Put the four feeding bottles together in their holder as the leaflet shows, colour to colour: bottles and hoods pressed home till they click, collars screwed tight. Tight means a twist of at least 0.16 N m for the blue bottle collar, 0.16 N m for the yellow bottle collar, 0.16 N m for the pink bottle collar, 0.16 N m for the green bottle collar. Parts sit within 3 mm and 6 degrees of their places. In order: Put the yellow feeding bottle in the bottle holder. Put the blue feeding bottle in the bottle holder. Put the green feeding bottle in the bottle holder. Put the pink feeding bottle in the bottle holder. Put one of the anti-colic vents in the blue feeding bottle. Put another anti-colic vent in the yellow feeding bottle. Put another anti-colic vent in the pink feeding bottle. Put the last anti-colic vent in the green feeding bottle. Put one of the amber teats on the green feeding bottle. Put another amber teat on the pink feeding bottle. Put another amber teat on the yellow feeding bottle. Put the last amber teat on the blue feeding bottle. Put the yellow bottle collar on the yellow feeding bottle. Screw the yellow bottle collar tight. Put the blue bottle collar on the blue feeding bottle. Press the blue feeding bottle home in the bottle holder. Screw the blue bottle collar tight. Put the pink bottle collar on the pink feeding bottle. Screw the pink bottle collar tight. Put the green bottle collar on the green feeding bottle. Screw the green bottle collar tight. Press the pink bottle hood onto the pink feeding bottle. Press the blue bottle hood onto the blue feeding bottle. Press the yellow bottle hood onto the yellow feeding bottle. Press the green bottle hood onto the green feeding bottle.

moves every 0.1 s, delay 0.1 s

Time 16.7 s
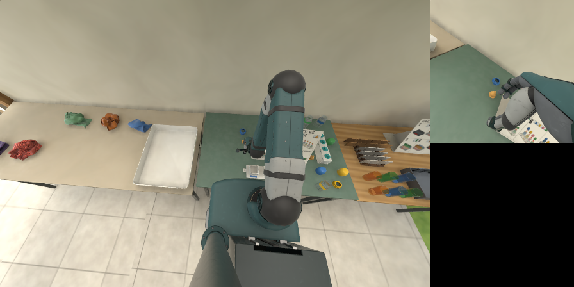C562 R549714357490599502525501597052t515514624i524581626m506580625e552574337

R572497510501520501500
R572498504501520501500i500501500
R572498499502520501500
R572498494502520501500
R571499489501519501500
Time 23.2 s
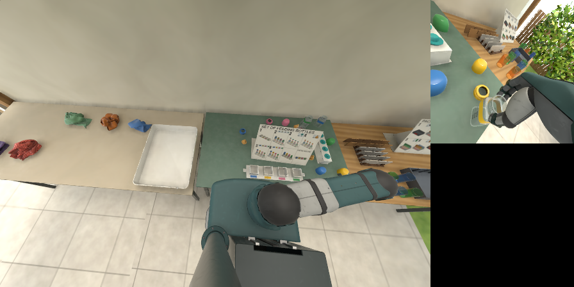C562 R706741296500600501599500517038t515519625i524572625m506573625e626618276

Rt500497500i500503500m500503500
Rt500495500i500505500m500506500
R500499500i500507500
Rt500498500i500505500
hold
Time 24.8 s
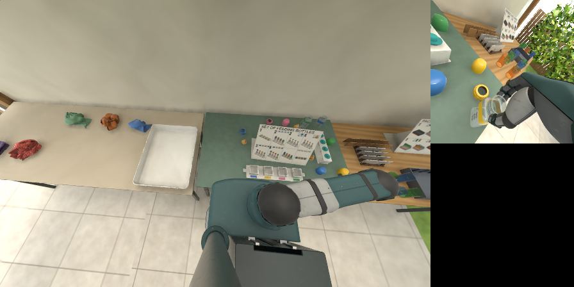C562 R706741295499600503599500515039t515518624i524572626m506572626e626617276

R500500500
Rt500504500m500498500
hold
R500498500t501507499i499496499m500496499
R497487502t502519496i499491498m500491498
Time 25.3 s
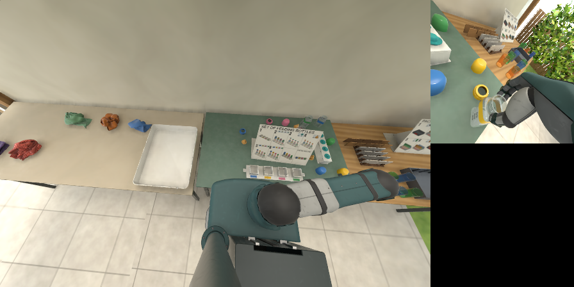C562 R706741295499600503599500515039t515520625i524574626m506573625e626618276

R493474507500499500500t503531490i498484496m500485495
R482466518500496500500t504538487i498481495m499482494
R469465528500494500500
R458468535500492500500t504537486i498480494m499481493
R450474538499490500500
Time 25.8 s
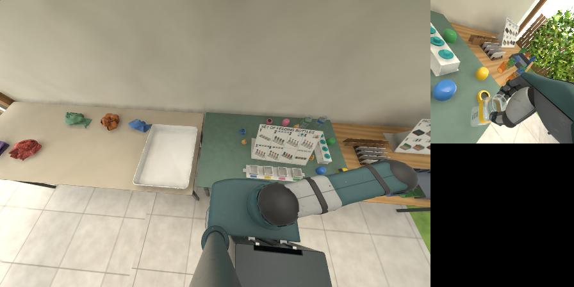C562 R698728302500600503598500519035t515522624i524573626m505572625e625601280

R445480539499489501500
R443484537500489501500
R441487535500489501500
R438489533500489501500
R436490529500489501500
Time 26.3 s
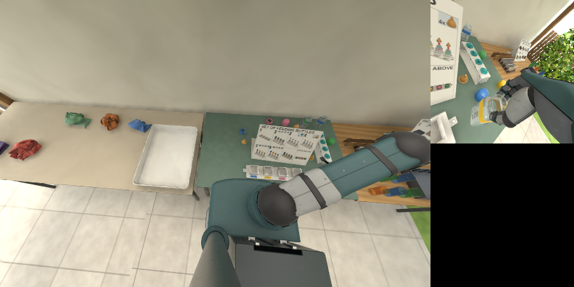C562 R670717319500600502593499537035t516522624i525572625m505572625e616582292

R434492525500488501500
R433493521499488500500
R433494518500488500500
R431496513499487501500
R429498508499487501500
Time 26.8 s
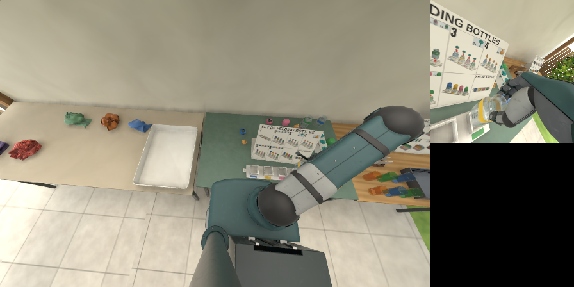C562 R637713330500600501583499556035t516522624i525572625m505572625e605573304

R429503503500487500500
R433509500500487500500
R445519497500489501500
R459527496500492501500
R476529497
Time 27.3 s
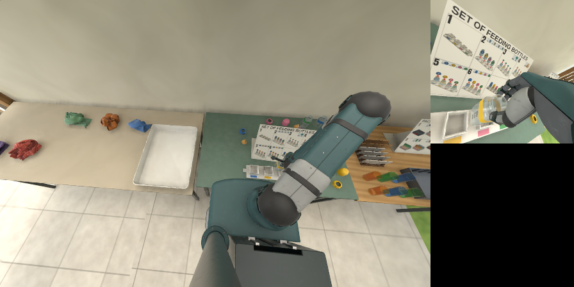C562 R603716331501600500568500573035t516522624i525572625m505572625e596576317

R490526500
R497516500
hold
R499500500
R499500501500499500500
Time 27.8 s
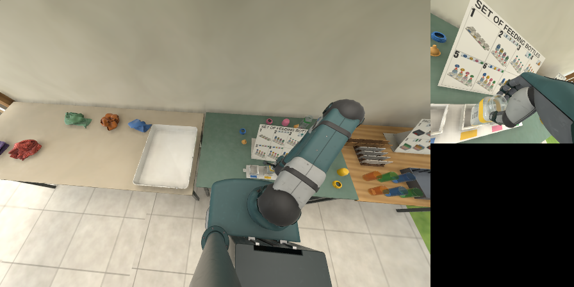C562 R597726330500600500566500576035t516522624i525572625m505572625e596588323

Rt503537486i497480494m501482493
R500501500500500500500
R497504500501501500500
R493509501503501501500
R494516502
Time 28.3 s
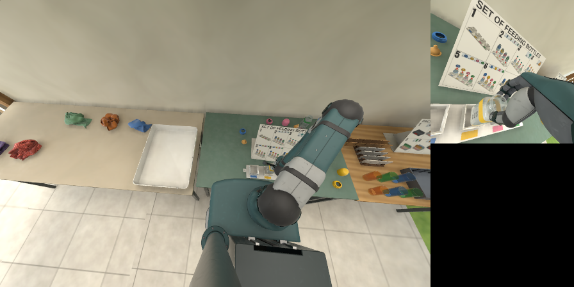C562 R596727330500600501565500576035t515522624i525572625m507572625e596590324

R498521501
R500521500
R500518499
R500514500
R500511500
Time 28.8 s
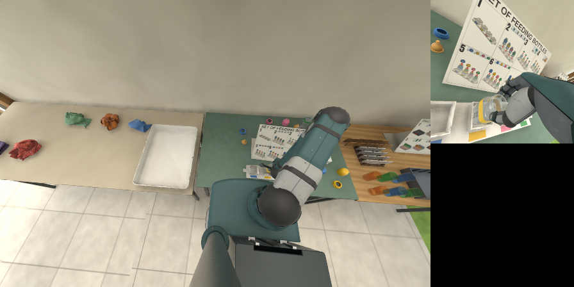C562 R595737330499600503566499575035t515522625i525572625m507572625e596601326

R499511499
R500514499
R499513499
hold
hold
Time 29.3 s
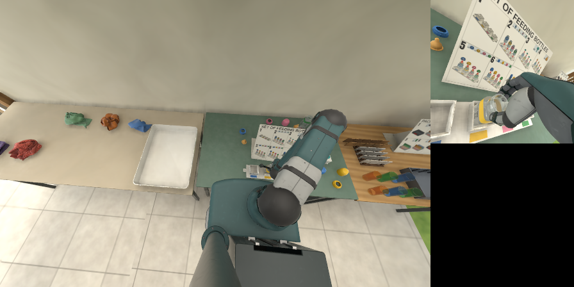C562 R595739331500600503566497575035t515521624i525571625m507571624e597603327

R498508499t503529491i498486497m499487497
R498504499t501510498i499495499m500495499
R499501499t500499500i500501500m500501500
R499498499t500497500i500503500m501503500
R498497499t500495500i500504500m500504500
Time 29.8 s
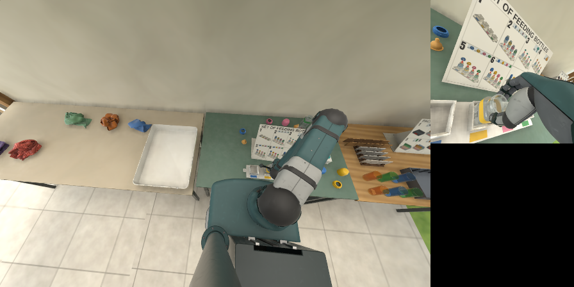C562 R595738330500600503566498575039t515520624i525573625m507573624e597602326

R499497499t500489499i499511500m500511500
Rt500492500i499511500m500512501
R500499500t500496500i499505500m500507501
Ri500499500m500499500
Rt501501500m500496500
R500498500
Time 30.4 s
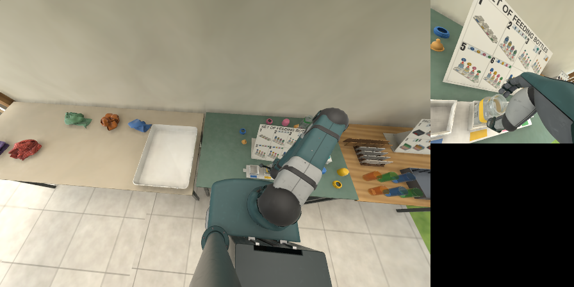C562 R595737330499600503566499575059t514511624i524584625m507585625e596601326

R500493500
R500487500
R500480500
R500476500
R500480500
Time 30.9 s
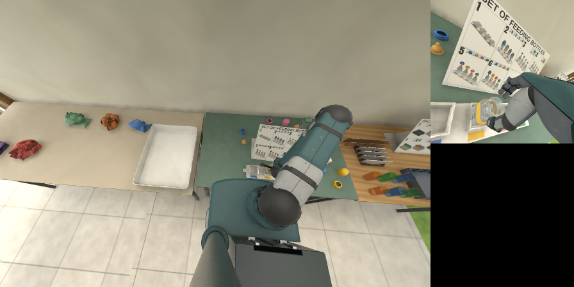C562 R595732330499600503566498575056t515511624i524582625m507582625e596596325

R500486500
hold
R500498500
hold
hold
hold
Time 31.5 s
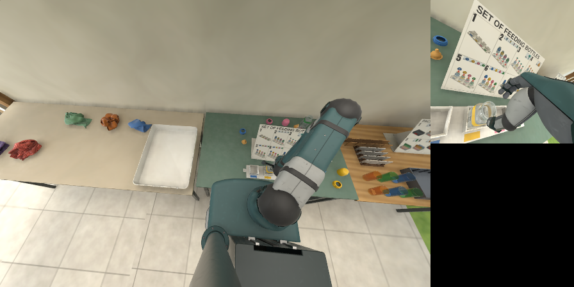C562 R595726330499600503566499575056t515511624i524582625m507582625e595589324

B496500494
B488500483
B478501469
R501499497 B470501457
B462502447
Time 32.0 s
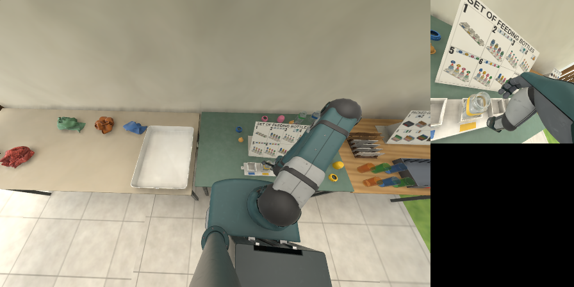C562 R595726330499600502566499575056t515511624i524582625m507582625e594589326

B456502438
B451503431
B448504426
B445504422
R500500499500500500500 B444504423
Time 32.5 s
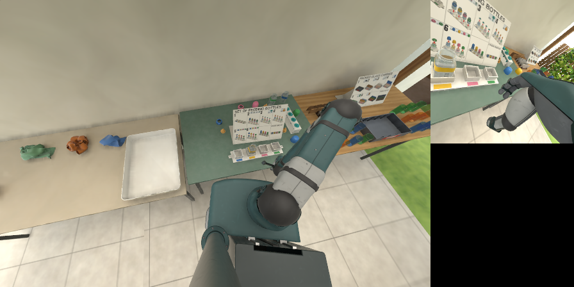C562 R595726330499600502566499575056t515511624i524582625m507582625e593589328

B445504423
B447504425
B451503432
R500500501 B456503440
B463502448
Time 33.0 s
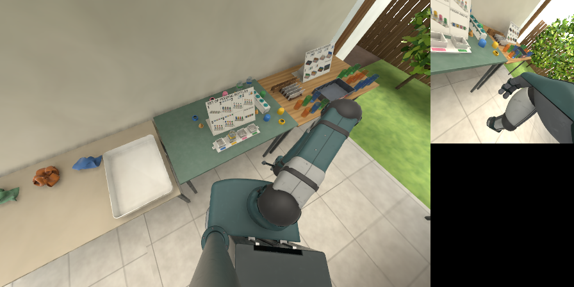C562 R595726330499600502566499575056t515511624i524582625m507582625e593589328

R500500501 B470502459
B479501471
B488501483
R499500502 B497501493
B506501494
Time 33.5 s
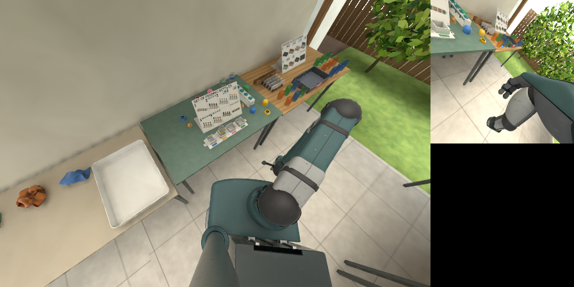C562 R595725331499600503566498575056t515511624i524582625m507582625e595589325

B515501489
B523500480
R501501501 B531500472
B539499466
B547499461
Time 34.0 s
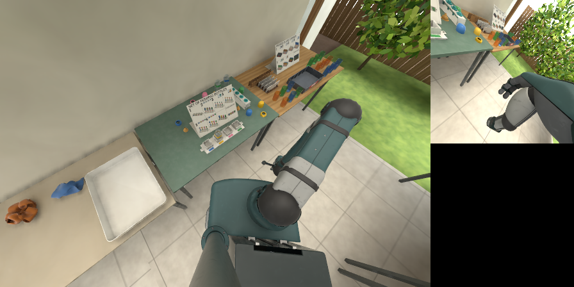C562 R595725331499600503566498575056t515511624i524582625m507582625e594589323

B554498457
B558498453
B563497450
R501500499 B568496446
B570496445
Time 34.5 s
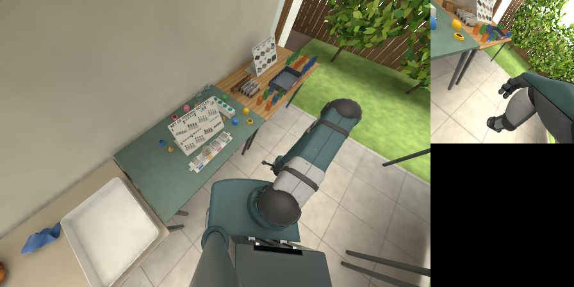C562 R595725331499600503566498575056t515511624i524582625m507582625e593589322

B572496445
B573496446
B573496445
B571496447
B568496449
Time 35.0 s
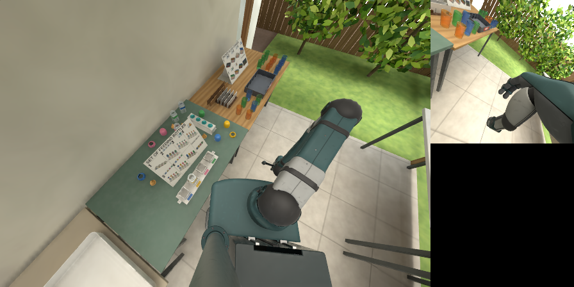C562 R595726330499600502566499575056t515511624i524582625m507582625e593589321

B565496452
B561496456
B556497461
R500500500 B550497466
B542498471
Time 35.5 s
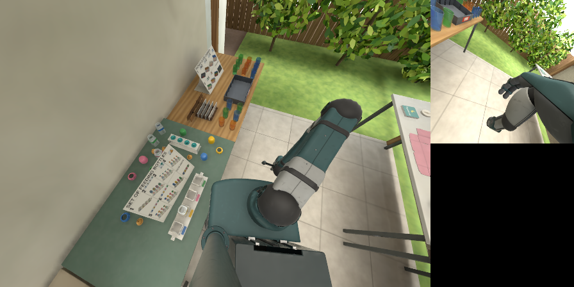C562 R595726330499600502566499575056t515511624i524582625m507582625e594589321

B535498477
B527499482
R499499499 B519499488
B510499494
B503499499
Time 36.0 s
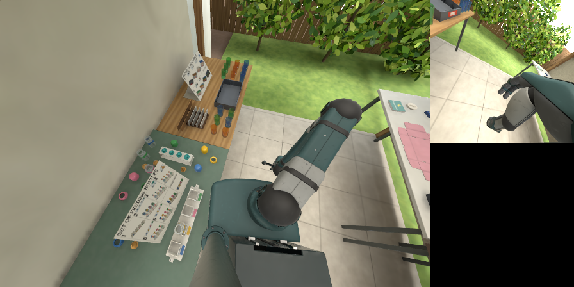C562 R595726330499600502566499575056t515511624i524582625m507582625e595589323

B500499505
B501499512
B503499521
R500501502 B504499530
B504499538
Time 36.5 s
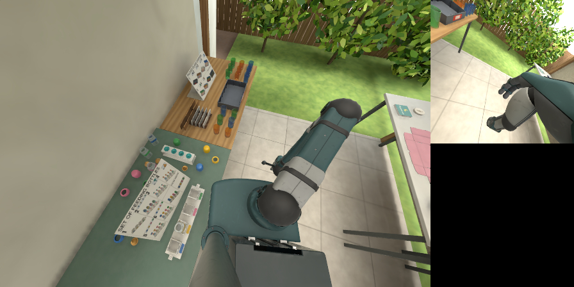C562 R595726330499600502566499575056t515511624i524582625m507582625e596589323

B505499545
B506499552
R499500501 B508499558
R499500501 B508499564
B509500571
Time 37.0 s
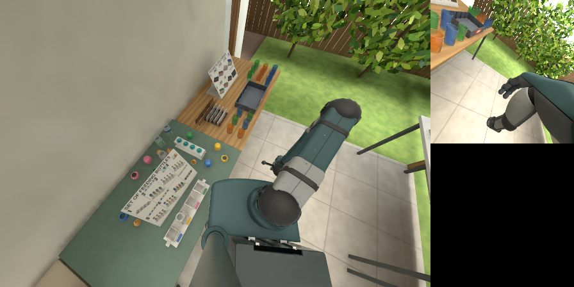C562 R594726330499600503566499575056t515511624i524582625m507582625e596589323

B509500576
B510500580
B510500583
B511500586
B511500588
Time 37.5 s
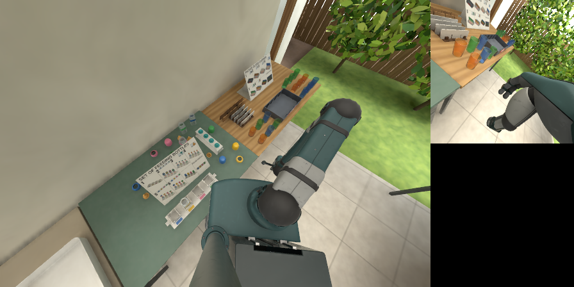C562 R594726330499600502566499575056t515511624i524582625m507582625e597589322

B511500590
B511500590
R499500500 B512500591
B512500590
B511500589
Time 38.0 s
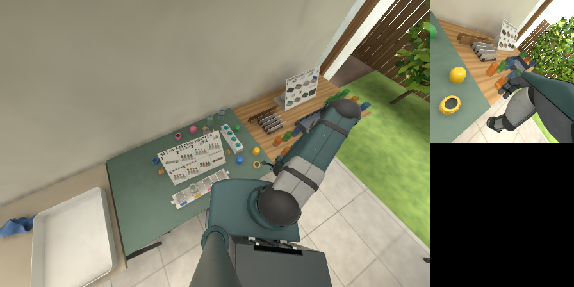C562 R594726330499600503566499575056t515511624i524582625m507582625e597589322

B511500585
B511500582
B510500578
B509500574
B509499567
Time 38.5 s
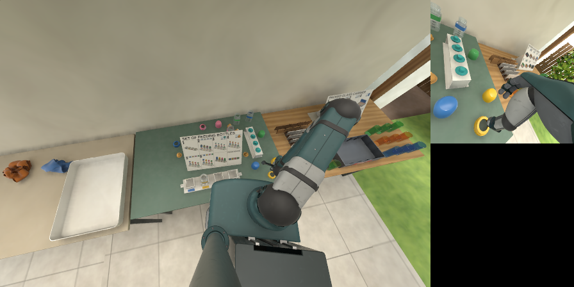C562 R594726330499600502566499575056t515511624i524582625m507582625e596589322

B508499562
R501500500 B507499556
B506499549
B506499541
B505499533
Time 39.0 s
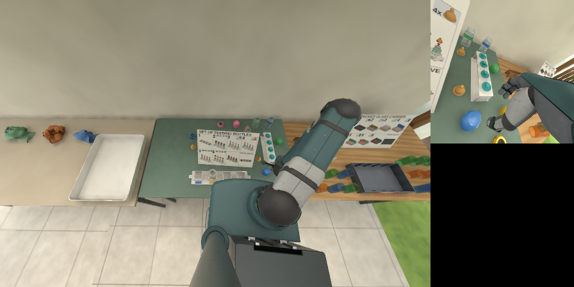C562 R595726330499600502566499575056t515511624i524582625m507582625e596589323

B504499525
B503499516
B502499507
hold
R501500500
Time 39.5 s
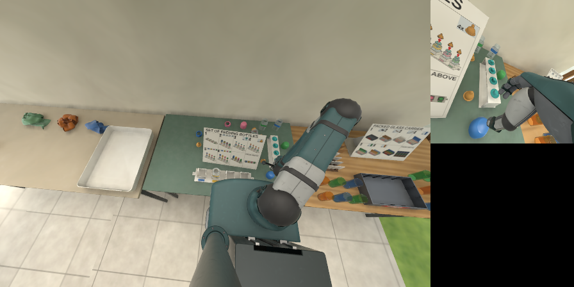C562 R595726330499600502566499575056t515511624i524582625m507582625e595589324

hold
hold
hold
R506495513499496499500t500501500i500499500 B500500500
R514490527497492497500
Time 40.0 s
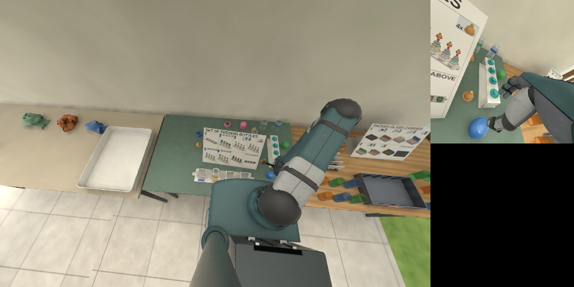C562 R595726331499600502565499576056t515511624i524582625m507582625e595589324

R521485542496488495500
R525482552496486494500
R526479559495484493500
R525478561496484492500
R524478561496484492500
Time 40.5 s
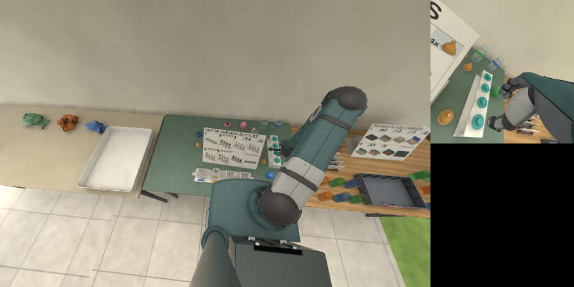C562 R607717356510599495545499589054t515512624i524582625m507582625e588577324

R523479562497485492500
R521479562498485492500
R519479562498486491500
R518479562498486491500
R517479563499487491500
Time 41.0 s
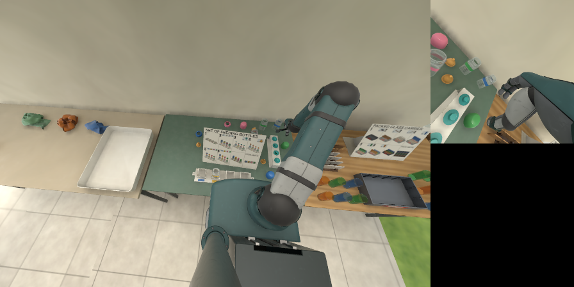C562 R620706389527596495519500598054t515512624i524582625m507582625e583575327

R515479563500487491500
R514480563500488491500
R513480562500488491500
R511481559501489491500
R507485547501492493500
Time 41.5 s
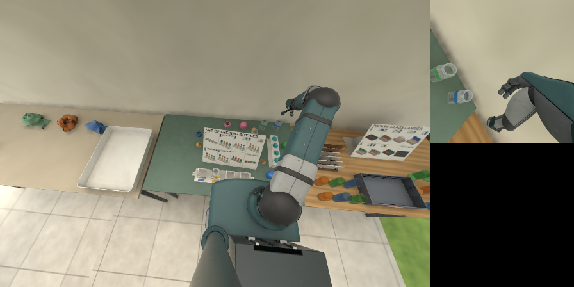C562 R628694422543591501496501600054t515512624i524582625m507582625e580586333

R504490533501495495500
R501495517501497497500
R500498505
hold
hold
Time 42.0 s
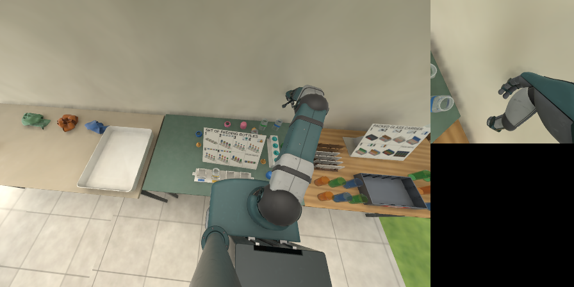C562 R630690434548588505489500599054t515512624i524582625m507582625e579595336

R500501500
R500504500e500504500
R500509500e500509500
R500515500e500514500
R500520500e500519501
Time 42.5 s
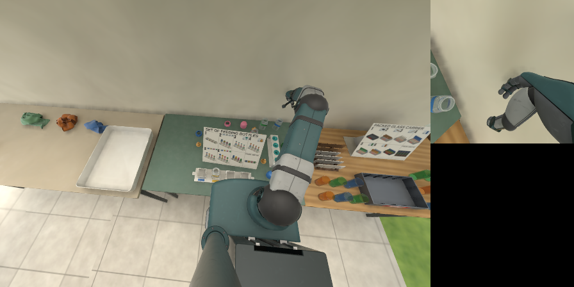C562 R630691434548588505489500599054t515512624i524582625m507582625e579595336

R500524500e500523501
R500523500e500523500
R500521500e500522500
R500521500e500521500
R500520500e500520500
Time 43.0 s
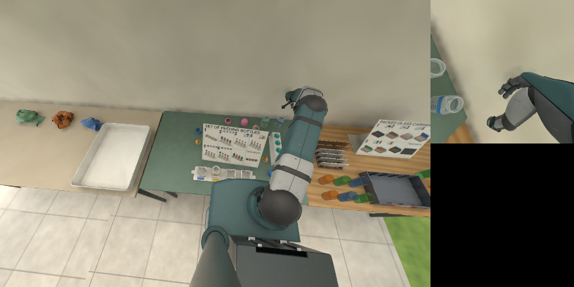C562 R630692434548588505489500599054t515512624i524582625m507582625e579595336

R500520500e500520500
R500521500e500521500
R500519500e500519500
R500516500e500517500
R500517500e500518500
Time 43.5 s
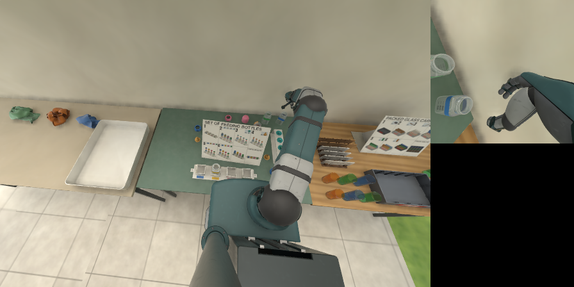C562 R630693434548588505489500599054t515512624i524582625m507582625e579596336

R500519500e500520500
R500521500e500521500
R500521500e500521500
R500521500e500521500
R500520500e500520500
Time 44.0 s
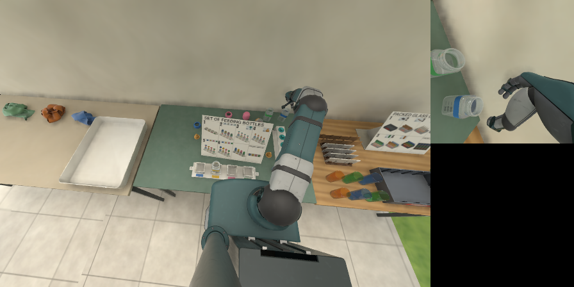C562 R630692434548588505489500599054t515512624i524582625m507582625e579596336

R500518500e500518500
R500514500e500515499
R500508500e499510499
hold
hold
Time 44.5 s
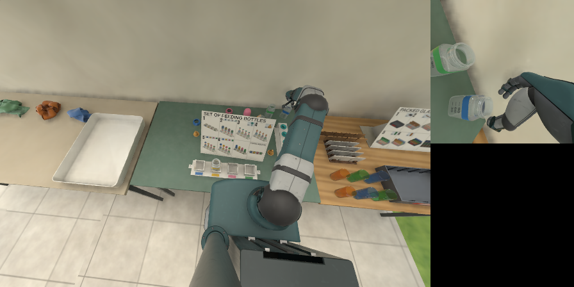C562 R630690434548588505489500599054t515512624i524582625m507582625e579595336

hold
hold
hold
R501496500499507507500
R502492499499514515500
R503489499500520519500
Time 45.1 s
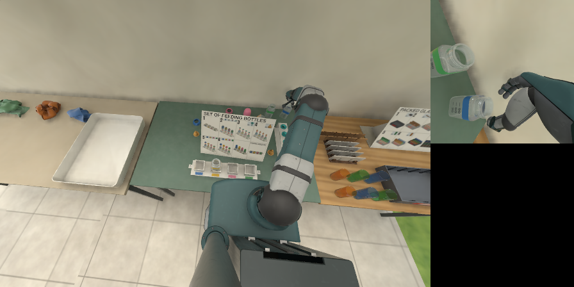C562 R630690434544590503492500600054t515512624i524582625m507582625e580595336

R502489499501523521500
R503489499502525521500
R503490498504526519500
R503491497506527518500
R503493496507527517500
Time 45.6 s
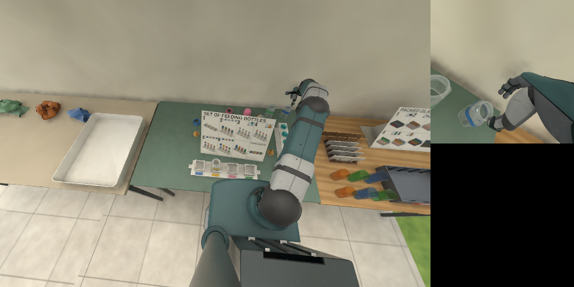C562 R630685433509599495534502594054t515512624i524582625m507582625e582597335

R503494496509527516500
R502495496510527516500
R501497495512527515500
R501500494514526514500
R501507493516525513500
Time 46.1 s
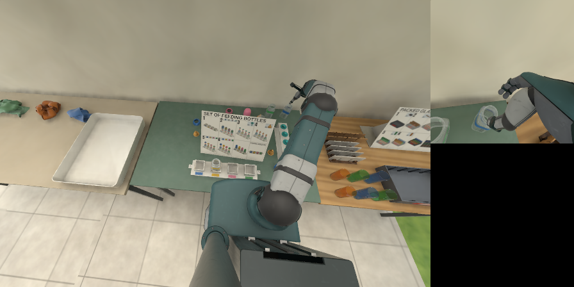C562 R630682432480597515574505567054t515512624i524582625m507582625e583591333

R500515493516523512500
R500522495511514508500
R500523498505506503500
R500516500
hold
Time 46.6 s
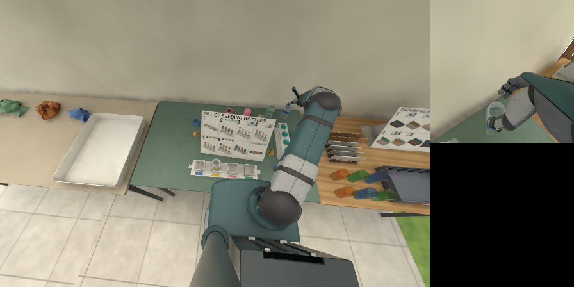C562 R630689430474587542591507541054t515512624i524582625m507582625e584590332

hold
hold
R500500501496495498500
R500500502492491496500
R500500502490488494500
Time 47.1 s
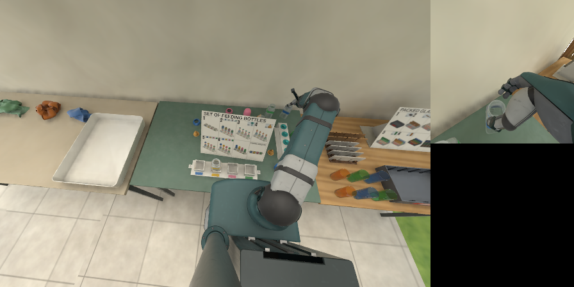C562 R630691430474588540590507543054t515512624i524582625m507582625e584591333

R500499502489486494500
R500500503489485493500
R499500503490485493500
R499500503491485493500
R499500502492484492500
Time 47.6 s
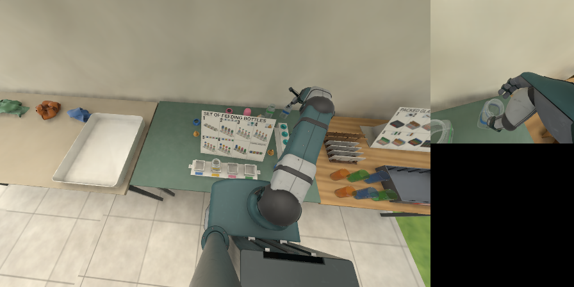C562 R630691431478596516577507563054t515512624i524582625m507582625e584596334

R499500502493484492500
R499501502493484492500
R498501502494484492500
R498501502494484492500
R498500501495484492500
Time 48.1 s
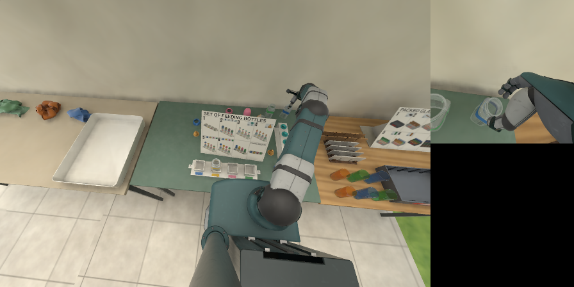C562 R630691431490600498557507582054t515512624i524582625m507582625e583602335

R498500501496484491500
R497501501496484491500
R497501501496484491500
R498501501497484490500
R498501500498484490500
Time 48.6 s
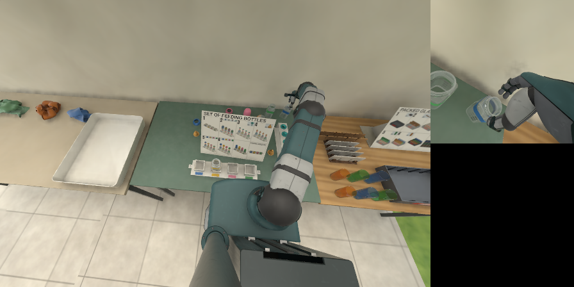C562 R630692431508599490531507595054t515512624i524582625m507582625e582603336

R498501500498484489500
R498500500498485489500
R497501500499485489500
R497502499500485488500
R498502499500485488500
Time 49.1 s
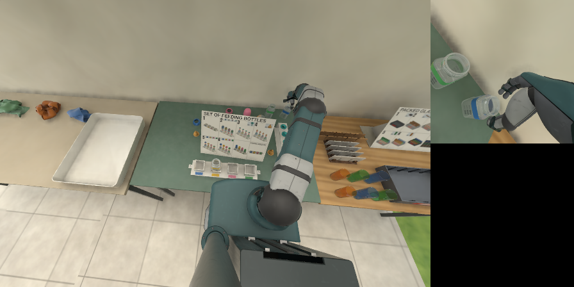C562 R629692431531595492504507600054t515512624i524582625m507582625e580599336

R498502499500486487500
R498502499502487487500
R497502498502487486500
R497503498503488486500
R498502498504489486500
